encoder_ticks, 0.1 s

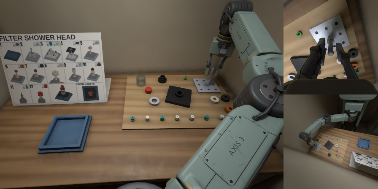R joints 60 105 -83 50 -82 105 -161, 768 -365 99, 0 0 -100, -46 -89 0, 26. Torso joints 591. Base. Head -3 43. Camera 238 -4 465, 72 -4 -69, -5 -100 0
2730,3245,1102,2616,1110,3243,217,26,591,0,0,2048,2016,2543

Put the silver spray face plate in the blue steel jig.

2739,3234,1100,2636,1108,3231,226,26,591,0,0,2048,2016,2542
